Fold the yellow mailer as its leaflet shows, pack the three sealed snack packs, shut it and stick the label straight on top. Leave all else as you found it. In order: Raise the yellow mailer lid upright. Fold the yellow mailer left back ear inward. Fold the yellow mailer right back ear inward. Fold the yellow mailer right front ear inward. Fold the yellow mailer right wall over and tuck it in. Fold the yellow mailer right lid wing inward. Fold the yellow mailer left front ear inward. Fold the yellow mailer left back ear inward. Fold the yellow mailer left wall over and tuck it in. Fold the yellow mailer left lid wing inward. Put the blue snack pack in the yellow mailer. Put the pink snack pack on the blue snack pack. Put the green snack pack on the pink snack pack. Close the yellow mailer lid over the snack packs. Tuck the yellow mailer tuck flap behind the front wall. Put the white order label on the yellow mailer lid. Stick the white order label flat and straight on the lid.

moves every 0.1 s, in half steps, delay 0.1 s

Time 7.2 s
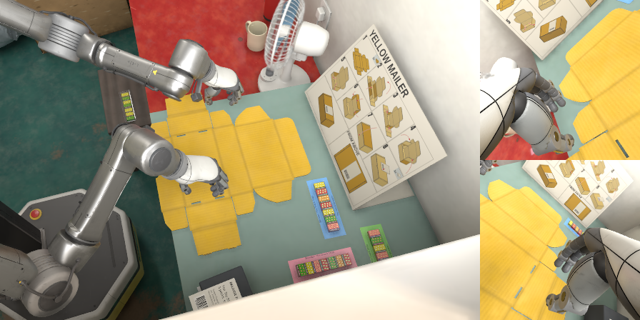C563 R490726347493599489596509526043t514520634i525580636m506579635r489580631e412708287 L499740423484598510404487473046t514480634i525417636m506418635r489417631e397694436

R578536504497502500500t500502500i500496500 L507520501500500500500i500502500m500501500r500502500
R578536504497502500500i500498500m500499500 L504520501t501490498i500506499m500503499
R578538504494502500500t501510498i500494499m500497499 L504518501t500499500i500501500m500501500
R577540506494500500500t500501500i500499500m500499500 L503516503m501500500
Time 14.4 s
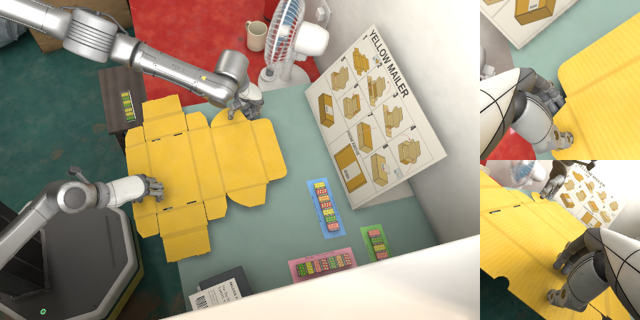C563 R449757354525596510589473536033t515526634i525576636m506575635r489576631e358710273 L513754419466594494412466466041t514478634i525420635m507420635r489420631e422675420

R499482499 L486498498
R506468500499502501500t500499500
R536474506495502514500
R566484512490500529500e615518523
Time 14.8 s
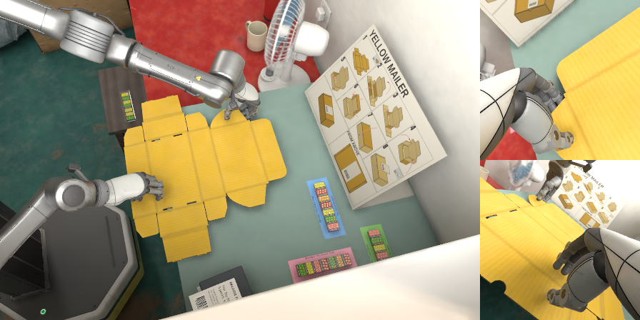C563 R450754354524597509590475535034t515526634i525576636m506575635r489576631e358710273 L511754418466594493412466466041t514478634i525420635m507420635r489420631e419678422

R580490517486498536500e640516534
R577494514486498536500e629508543
R553508511490500526500e592500533
R529524507493500513500e561496510
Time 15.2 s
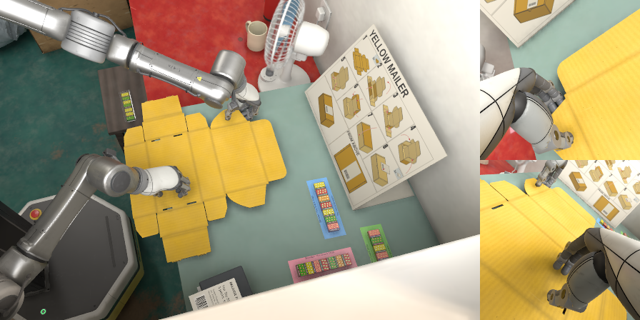C563 R465753357499600500593501537034t514525634i525576636m506575635r489576631e383713280 L511754418466594493412466466041t514478634i525420635m507420635r489420631e419678422

R511528502e533496500
R501524499e511498500
R497522497
R496522496i500504501m500502501 Li500502500
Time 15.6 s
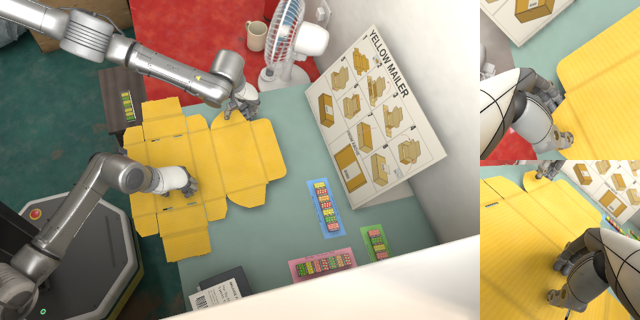C563 R468756358497600499593503537031t514525634i525572634m506574634r489576631e391712281 L510753418466594493412466466042t514478634i525419635m507420635r489420631e419678422

R496522496i500505501m500503501
Ri500507502m500504502 Li500502501
Rt500501500m501505502
Ri500508502 Li500503500
Ri501509503m501506503 L496494499500502500500
Ri501510503m501507503 L489474498500504494500
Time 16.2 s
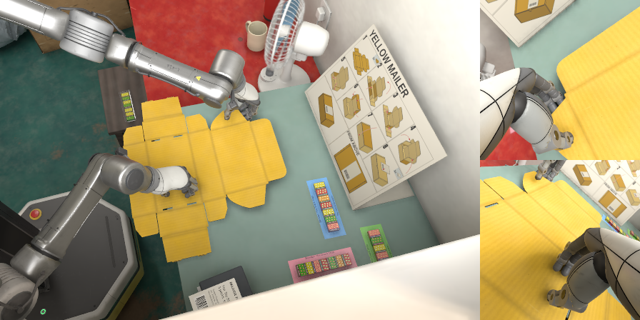C563 R468757358497600499593503537031t514525634i525572634m506573634r489576631e391712281 L511754418466594493412466466042t514478634i525419636m507420635r489420631e420678422

Ri501511503 L477450498501508487500
Ri500512503m501508503 L467430500501514484500
Ri500513503m500508503 L459422500498518485500i499504499
R496522496497500506500i500513503m500509503 L448422501499520480500e432536565
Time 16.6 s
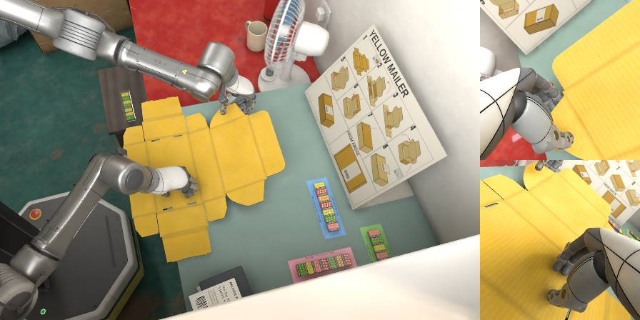C563 R468756358497600499593503537030t515526634i525572634m507573634r489576631e391712281 L507744418473596496408473472042t514478634i525419636m507420635r489420631e410685431

Ri501514503 L436426498499522475500
Ri501515502 L428436496499524472500
Rm501509503 L422446493498526473500i500504500
Ri501516502 L410456488495526479500
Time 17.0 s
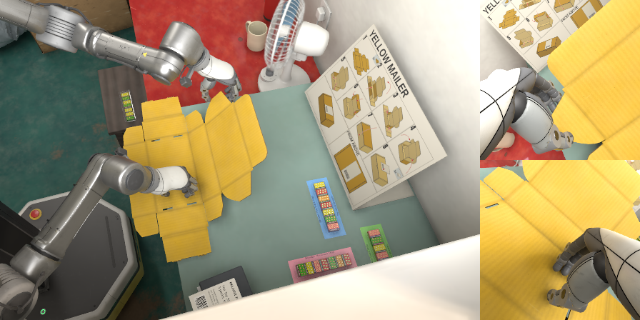C563 R468756358497600500593503537031t515526634i524572635m506574635r489576631e391712281 L495729418492600499401492487042t514478634i525420635m507420635r489420631e393694444

Ri501516502m501509503 L403466484494528486500
Ri502517502 L397482484494530492500
L400496484494530497500
Ri502518502m501509503 L420512489492528503500
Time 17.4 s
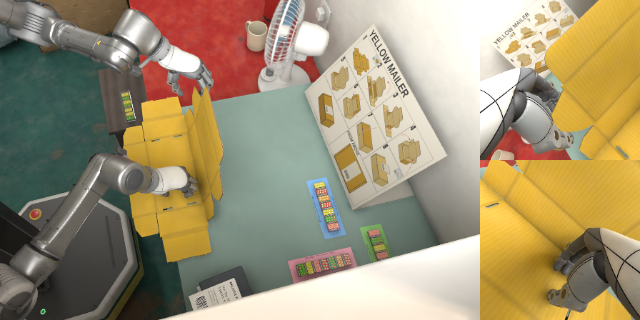C563 R468756358497600499593503537032t515526634i524573635m507575635r489576631e392712281 L475721415505600496400505507041t514478634i525421636m507420635r489420631e372699453

L450526495488526510500e462482544
Ri502518502m500509503 L487536502484524520500i500502499
Ri502519502 L516540509481522526500
L527542512478522526500
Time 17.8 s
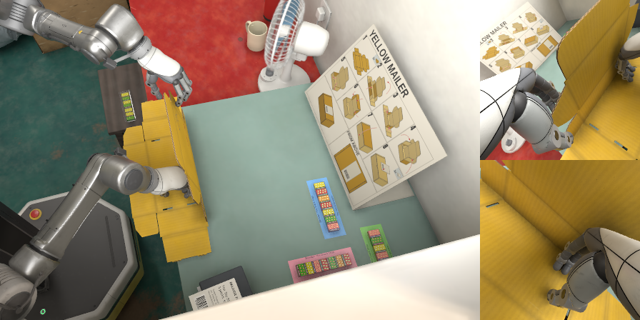C563 R468756358497600499593503537033t515526634i525574635m507576635r489576631e392712281 L463725413497599488404500526040t514478634i525422635m507420635r489420631e364696461

L526546510478524523500i501500500
Ri502520502 L524550503478526518500
L523554496476526514500
Ri502521502m500509504 L519552488479524511500i500500501
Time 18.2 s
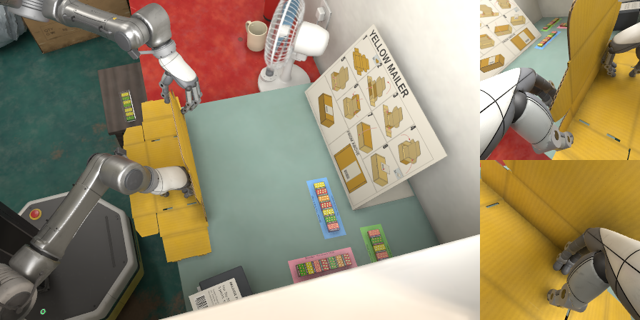C563 R468756358497600499593503537033t515526634i525574635m507576635r489576631e391712281 L468735414478594475411490544041t514478634i525422635m507420635r489420631e374689466

L518546484485520508500i500500501
L511528485490512505500
Ri502521502 Li499500500
Ri502522502
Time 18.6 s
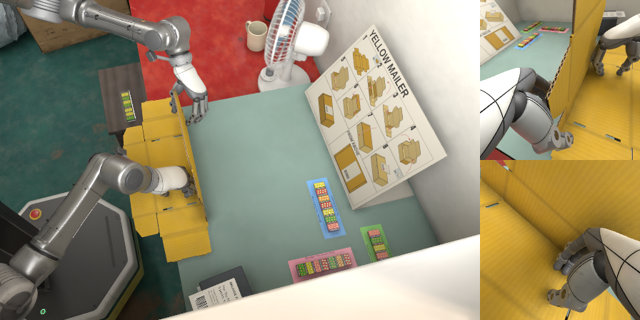C563 R468756358497600499593503537032t515526634i525574635m506575635r489576631e391712281 L471744412468589468418492557041t514478634i525421636m507420635r489420631e383688462

hold
hold
Li501500500
L503502497501502499500
Ri503521501m501510503 L506504497501514493500
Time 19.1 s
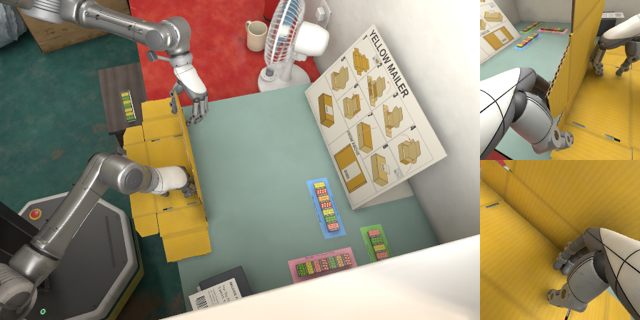C563 R468756358497600499593503537033t515526634i525575636m506576635r489576631e391712281 L471744412468589467419492557041t514478634i524420636m507420635r489420631e383688462

L507506495502528489500t500501500
Ri503521501 L510508495502536486500
L510506495502538486500i501501499
L510504495502536486500
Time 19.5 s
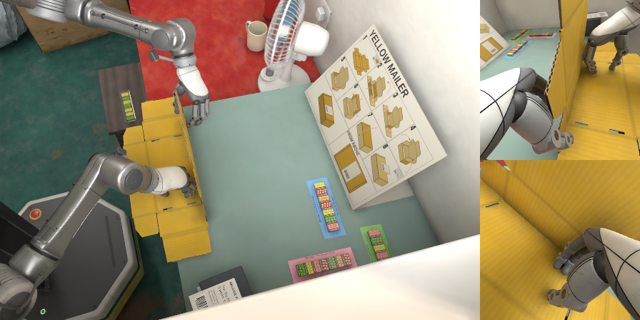C563 R468756358497600499593503537034t515526634i525576635m507575635r489576631e391712281 L472745412470592473429497571042t514478634i525420636m507420635r489420631e387686461

L510500495502536489500
Ri502520501 L510500493501538490500t500499500
L511500491501538490500i501501501
L511500491501538493500
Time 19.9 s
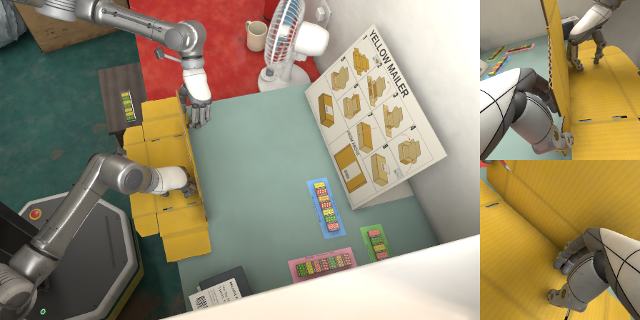C563 R468756358497600499593503537034t515526634i525577635m507575635r489576631e391712281 L474745411473595482451502587042t514479634i525421634m507420635r489420631e395683459

Ri501519502 L511500491500538494500i501499501
L511502485498534496500t500498500i501498501
L511502480498528496500i501496501
L509502470500518497500i501495501
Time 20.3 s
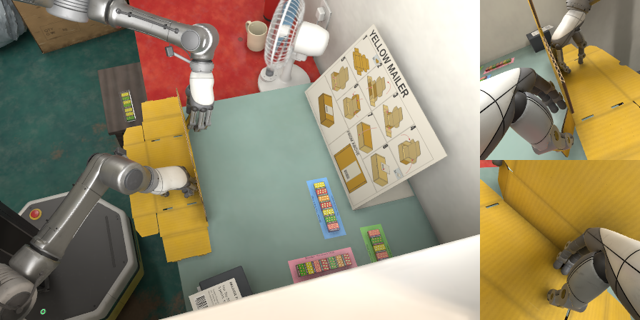C563 R468756358497600499593503537034t515526634i525577636m507576636r489576631e391712281 L477745410474596489476505597041t514480634i525424635m507420635r489420631e405678454

L508500461t501497499i501494500
Ri502518501 L508500461
L509498467i502494500
L518498484t501495500i501494501
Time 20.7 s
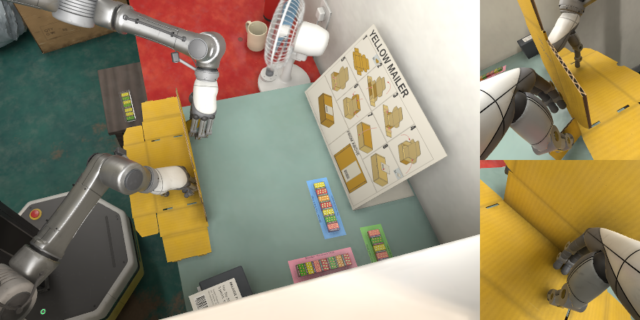C563 R468756358497600500593503537034t515526634i525577636m507576636r489576631e391712281 L479745403475596491484505599043t514480634i525421635m507420635r489420631e410678448

L524500501t500497500i501497501r500501500
Ri501517501 L517500511t500494500i499503500m500501500r500505500
L509498514t501490499i499507499m500502500
L503500511t500499500i499502500m500500501r500499500
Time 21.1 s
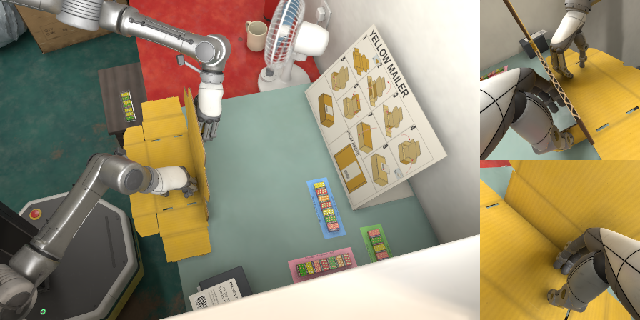C563 R468756358497600500593503537034t515526634i525577636m507576636r489576631e391712281 L482745403474596491484505599043t514478634i525419636m507420635r489421631e413676445

L502500504t500503500m500499500
Ri501516501 Lm500499500
Rm500509502
hold
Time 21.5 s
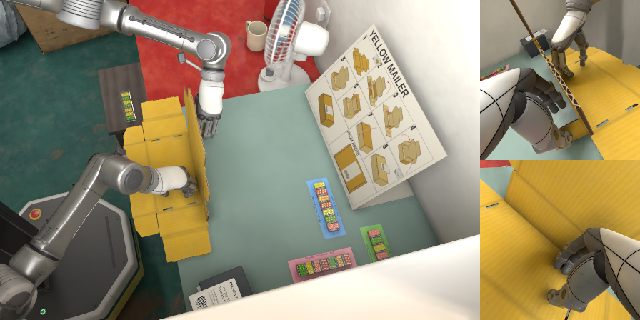C563 R468756358497600499593503537034t515526634i525577635m507576635r489576631e391712281 L483745404475596491484505599041t514478634i524421636m507420635r489420631e413675446

Ri501515502
L503502500
Rm500508503
hold
hold
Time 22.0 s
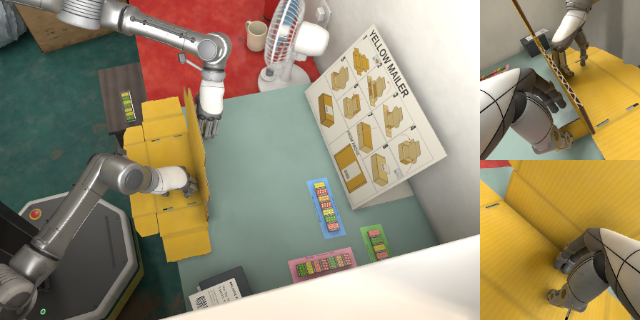C563 R468756358497600500593503537035t515526634i525576636m506577635r489576631e391712281 L483746404475596491484505599041t514478634i524421636m507420635r489420631e413675445

Ri502515502m500506503 L515470528500498500500t499503500i500497500m500497500r500497500
L527444553501494499500t499507500i500493500m500494500r500493500
L519452559501482496500t498510500i500490500m500491500r500490500
Rm500506502 L503476552501468493500t499509500i500491500m500491500r500491500
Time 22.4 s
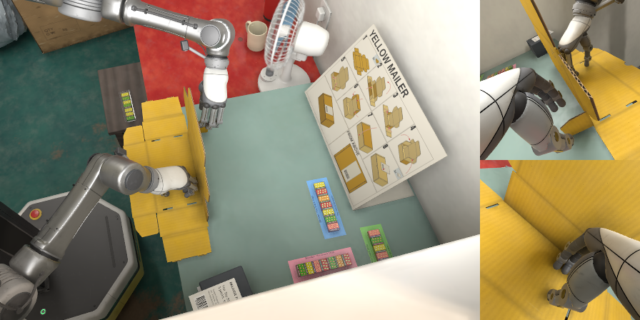C563 R468756358497600500593503537034t515526634i525576636m506577636r489576631e391712281 L487738411476597491480505598050t513482634i525416636m507416635r489416631e414672449

Ri502515501m500506502 L493494551500462492500
L489502553498462490500
L485506552498462490500
Rm500505502 L479506549501462490500
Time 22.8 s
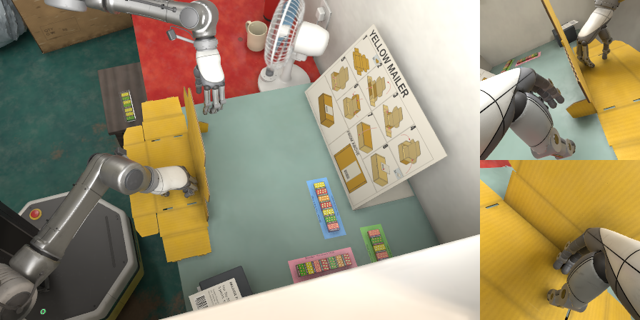C563 R468756358497600500593503537034t515526634i525576635m506577635r489576631e391712281 L485737424487598485452507587064t512489634i525409636m507409635r489408631e397678463

L468508544502464489500
Rm500505503 L456508538504464487500
Rm500504503 L442508528505464488500
L430510520507466487500
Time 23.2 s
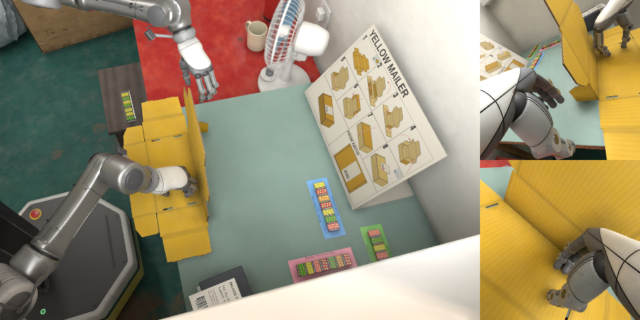C563 R468756358497600499593503537034t515526634i525576635m506577635r489576631e391712281 L478738432498599485433510573064t512489634i525409636m507409635r489408631e381683469

Ri501514502 L427512508508466486500
L426512494505466486500
L424514468498476482500
Rm501504502 L421518441492486479500
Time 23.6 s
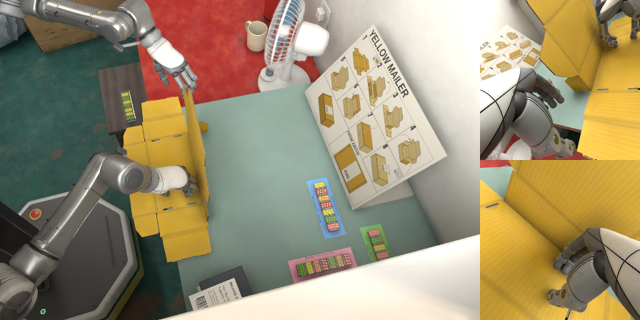C563 R468756358497600499593503537034t515526634i525576636m506577636r489576631e392712281 L463740433512599490418516555064t512489634i525409636m507409635r489408631e355691470

L426520421488494478500
Rm501503502 L436520408486498476500
L440522403486500476500
L440522403486500476500
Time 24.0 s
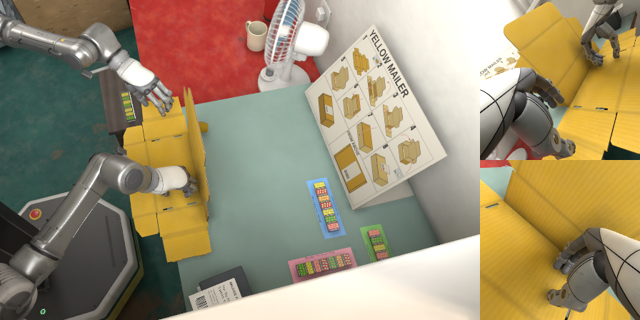C563 R468756358497600499593503537034t515526634i525576636m507577636r489576631e392712281 L447744413532593481421537548064t512489634i525409636m507409635r489408631e327702453

L438522402485500478500
L440522403485500478500
Ri501513501m500502502 L443522406485500478500
L447522413486500479500
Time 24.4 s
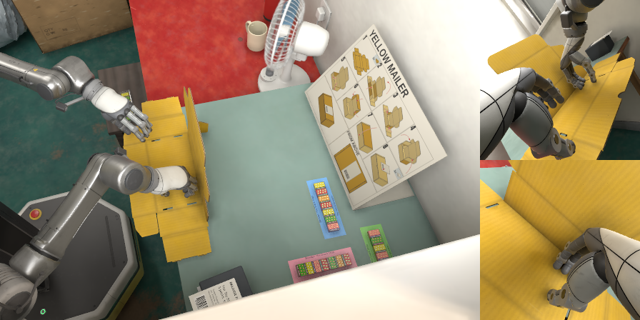C563 R468756358497600499593503537035t515526634i525576636m507577636r489576631e392712281 L436747395545585473427553544064t512489634i525409636m507409635r489408631e314704441

L464516439490500485500
L480508468
Ri501512501m500501502 L494504486497500497500
hold
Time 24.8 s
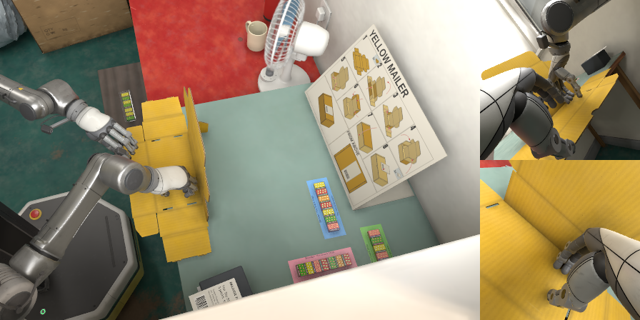C563 R468756358497600499593503537035t515526634i525577636m507577636r489576631e392712281 L429749383553579469432562540064t512489634i525409636m507409635r489408631e306703435

Ri501511501
hold
hold
hold
Rm500501501 L511544502500502500500
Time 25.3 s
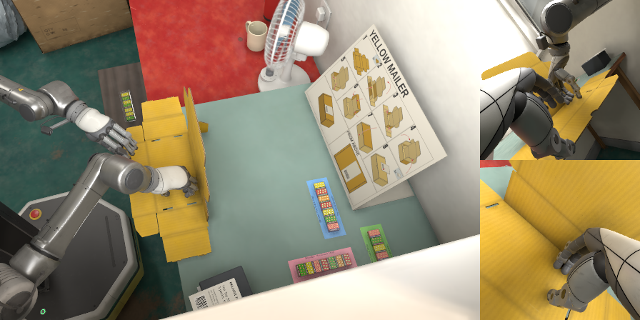C563 R468756358497600499593503537035t515526634i525577635m506576635r489576631e392712281 L429750383554578468433562540064t512489634i525409636m507409635r489408631e306703435

Ri501510501 L521584506
L534568513
Ri500508502m500500502 L540526513501500501500
L527480503505494507500
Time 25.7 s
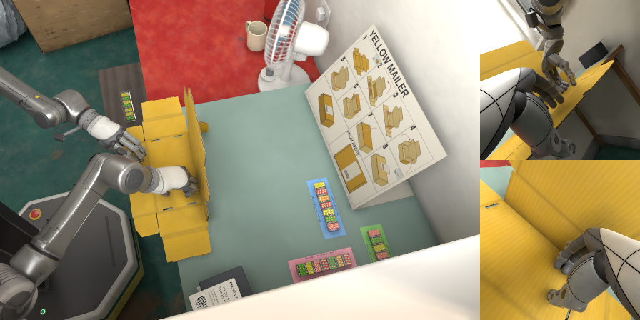C563 R468756358497600499593503537034t515526634i525577635m506576635r489576631e392712281 L434762385554578468433563540064t512489634i525409636m507409635r489408631e316704440

L510448495506488514500
R493524493 L508436497509482519500
L521436503509480522500
Rm501501501 L536446511505480530500t501496500e521518386
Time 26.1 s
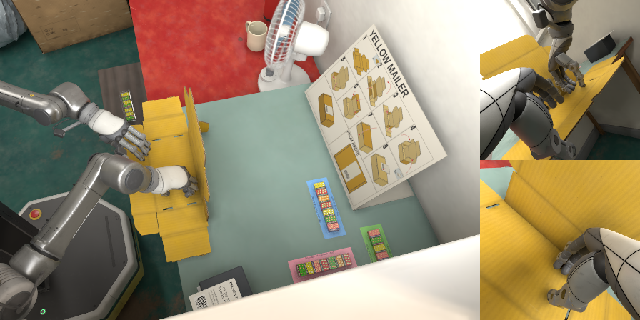C563 R468756358498600500593502537035t515526634i525578636m506577636r489576631e392712281 L438751385546586477422551535069t511494634i525409636m507409635r489408631e311708416

Ri501507501 L544456514501480534500t501494500e553520431
Rm500499501 L550466514500480535500t501493500e573520475
Ri500505500 L550476514500484535500t501492501e584518510
Rm500499500 L543490513500490535500t501491501e588514543
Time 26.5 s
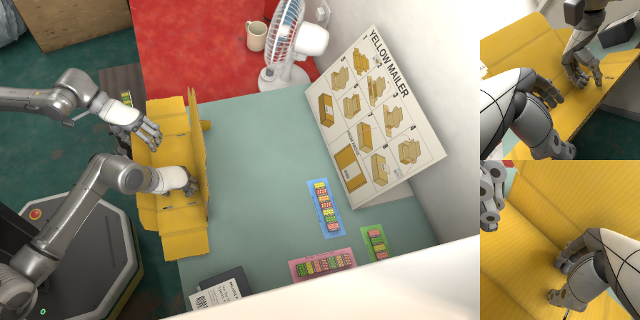C563 R468756358498600500593502537036t515526634i525579636m507577636r489576631e392712281 L445745388528594481409533525069t511494634i525409636m507409635r489408631e320711409

Ri500504500 L534504513500494538500e590506570
Ri500503501 L522516515502498540500t502490500e585500576
Ri500502501m500498501 L513526518503502538500e577496558
Ri500500501 L509530514503506532500t501492500
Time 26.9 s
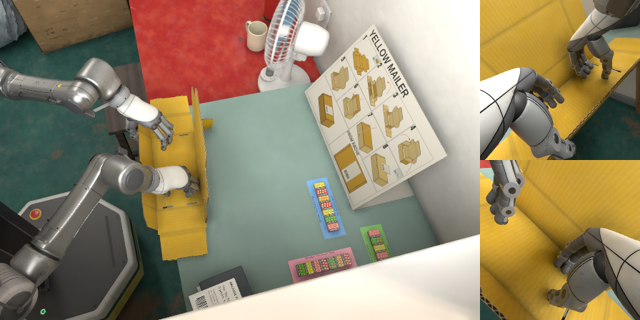C563 R468756358498600500593502537037t515526634i525580636m507577635r489576631e392712281 L449747391502598482403506521064t512490634i525409636m507409635r489408631e338713421

L508528512502506527500t501494500
Ri500498501m500497500 L506528508502502515500
Ri500497500 L504526504
Ri500495500 L501526501
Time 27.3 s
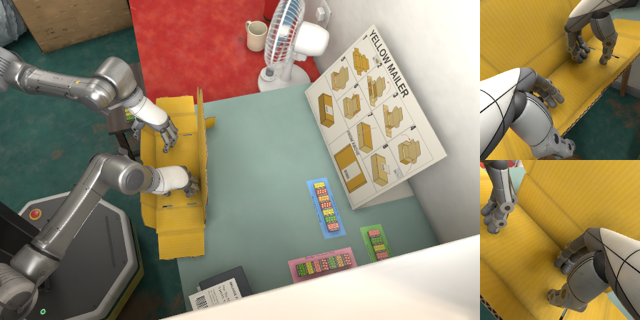C563 R469756358498600500593502537036t515526634i525581636m507576636r489576631e392712281 L450753393486598483403490523064t512489634i525409636m507409635r489408631e348712426

Ri501494500 L501526501
Ri501492500 L503522500t501495500
Ri500491500 L500524500500502503500
Ri500489499m500501500
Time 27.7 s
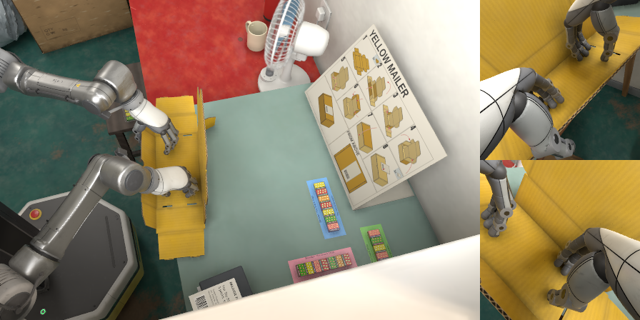C563 R468756358498600500593502537036t515526634i525582636m507574636r489576631e391712281 L450755393488598483403492523062t512488634i525409636m507411634r489410631e348712425

Ri500488499 Lm499497502r499497501
Ri500487498 Lt501496500
Ri500486498 Lm499496502r499496501
R491522497t500498500i500488498m500502500r500502500 Lm499495503r499495501
R490506496i499487498
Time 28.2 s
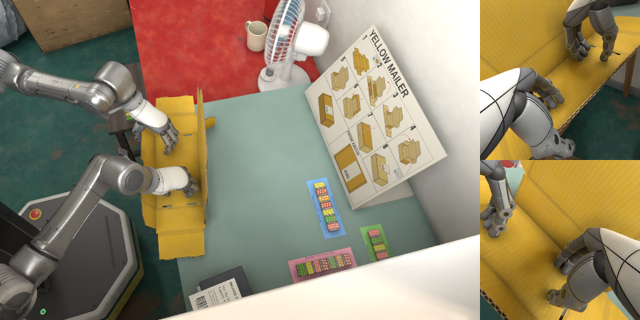C563 R469756358498600500593501537036t515526634i525581636m507575636r489576631e392712281 L450755393489598484403493524062t512488634i525409636m507411634r489411631e347712425

R491488489i499487498m500502500 Lt500497501m499494503r500494501
R505482453i499497499m500501500 Lm499493503
R518486413i500506501 Lr500493502
R521492389i500509501 L499522501m499492503r499492501
